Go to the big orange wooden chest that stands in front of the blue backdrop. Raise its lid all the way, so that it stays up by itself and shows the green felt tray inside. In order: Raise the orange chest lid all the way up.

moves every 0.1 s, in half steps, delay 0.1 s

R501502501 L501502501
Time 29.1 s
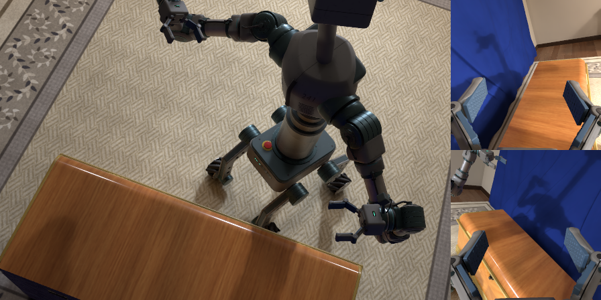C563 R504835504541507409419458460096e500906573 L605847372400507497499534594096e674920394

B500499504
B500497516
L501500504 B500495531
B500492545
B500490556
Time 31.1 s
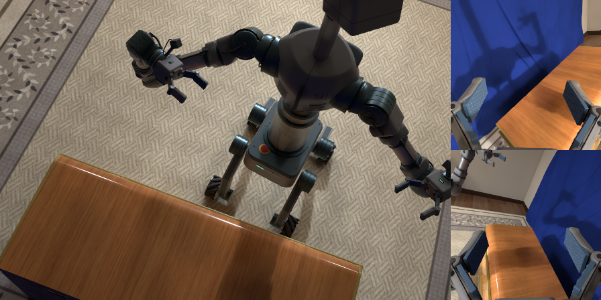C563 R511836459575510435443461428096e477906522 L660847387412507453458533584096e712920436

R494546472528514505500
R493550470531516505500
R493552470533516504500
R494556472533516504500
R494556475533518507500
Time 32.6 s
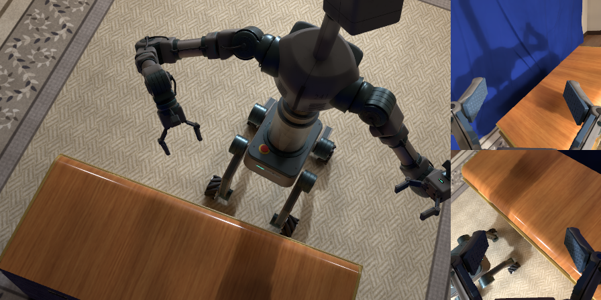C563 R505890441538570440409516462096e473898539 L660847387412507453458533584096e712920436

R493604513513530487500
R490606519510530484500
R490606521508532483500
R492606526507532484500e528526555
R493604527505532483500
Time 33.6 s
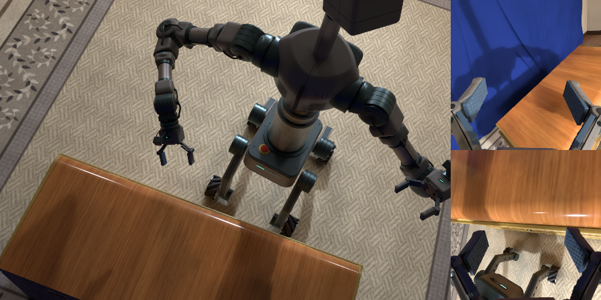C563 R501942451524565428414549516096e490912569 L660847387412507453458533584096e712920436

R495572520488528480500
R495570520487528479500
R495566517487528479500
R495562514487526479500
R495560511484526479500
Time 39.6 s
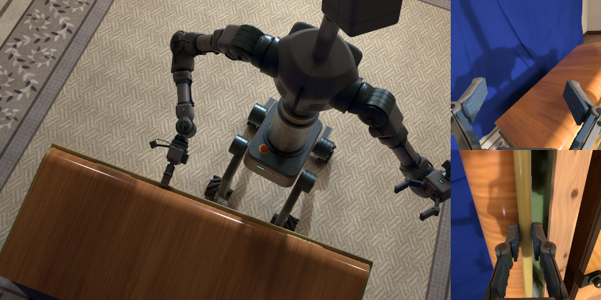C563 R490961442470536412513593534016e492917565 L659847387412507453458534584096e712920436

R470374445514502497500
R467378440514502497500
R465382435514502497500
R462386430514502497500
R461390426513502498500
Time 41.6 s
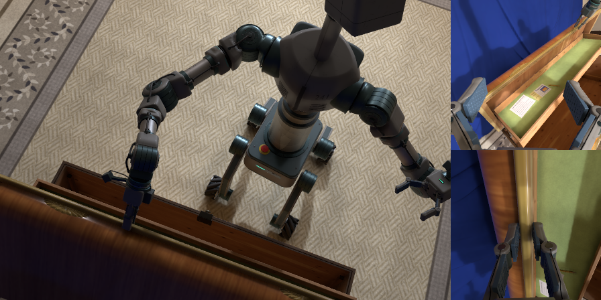C563 R467887378481580442526561575018e484880482 L660848387412507453458533584096e712920436

R487498490
hold
hold
R493504507499502501540
R492502509500502503540
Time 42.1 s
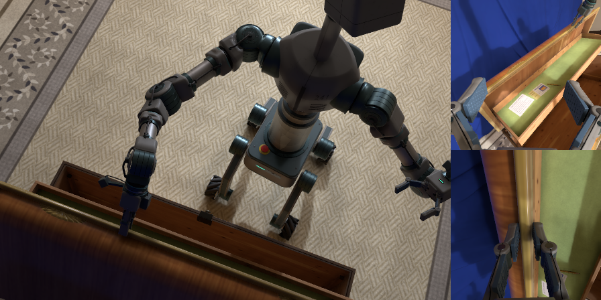C563 R466885375481579442526561575018e486877478 L660848387412507453458533584096e712920436

R493498510499502501540
R502488513499500501540
R507478521499500501540
R512468537499500501531
R518462553
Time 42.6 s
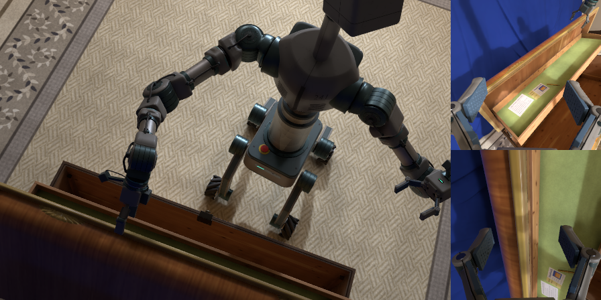C563 R466881380479579442526562574095e484877482 L660847387412507453458533584096e712920436

R525464575
R531470591
R531478597500500497500
R530488593
R522496575
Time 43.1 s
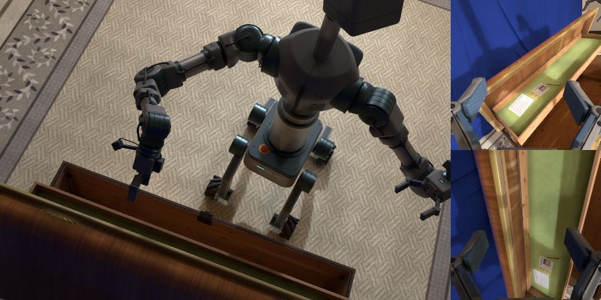C563 R475874403479578441526563573096e475880498 L660847387412507453458533584096e712920436

R515498554
R509502528
hold
hold
hold
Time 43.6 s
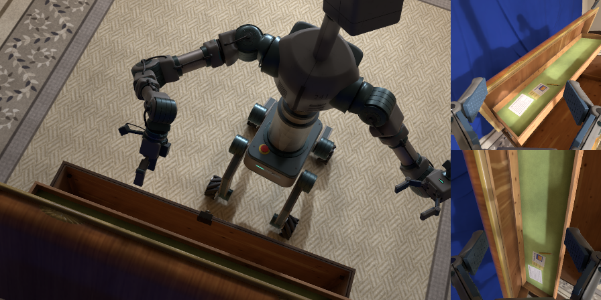C563 R477873409479579442526562574096e474881502 L660847387412507453458533584096e712920436

R500500503
hold
R500500503
R500498503
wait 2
R499502504
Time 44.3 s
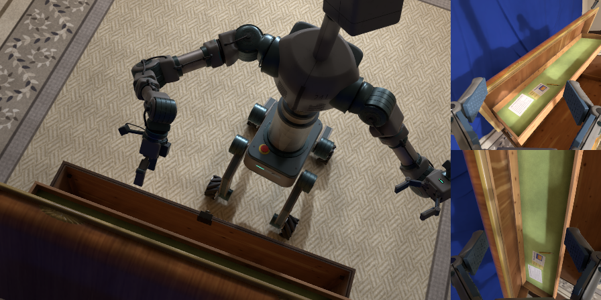C563 R477873409480579442526562574096e474881502 L660847387412507453458533584096e712920436

hold
hold
hold
hold
hold
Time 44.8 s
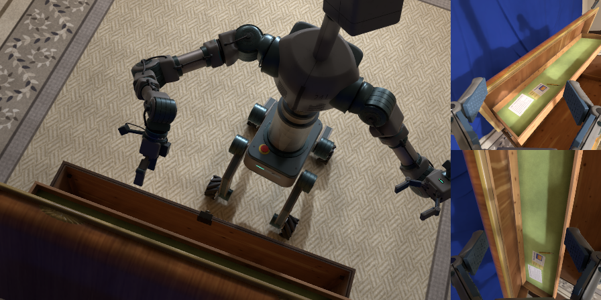C563 R477873410480579442526562574096e474881502 L660847387412507453458533584096e712920436

hold
hold
hold
hold
hold
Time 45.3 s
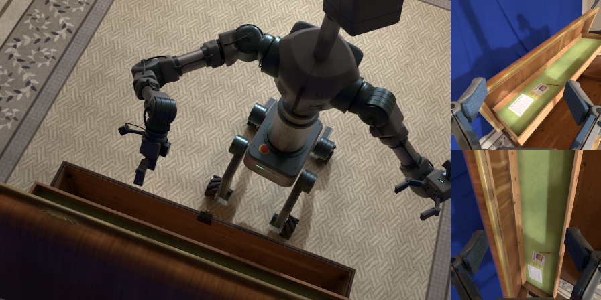C563 R477873410480579442526562574096e474881502 L660847387412507453458533584096e712920436

done
